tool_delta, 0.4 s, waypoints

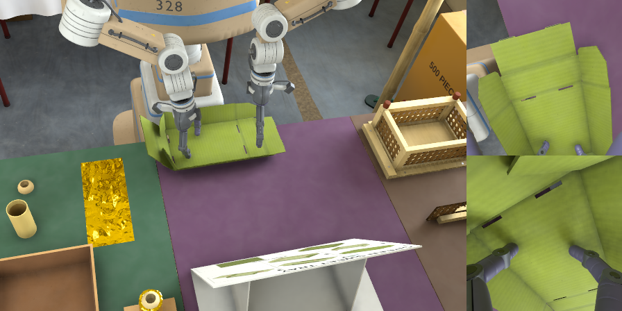R 9 1105 856, 20 98 -4, 26 -1 96, 65, tips 0 -42 146, 0 40 147. L 176 1055 906, 2 99 -11, 5 -11 -99, 126, tips 0 101 126, 0 -103 129. Base. Camera 1123, 9 80 59, 99 -11 0

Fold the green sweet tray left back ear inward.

R501500505501500500506t500498500i500504500 L516493525496501475500t500500500i500500500 B500500500
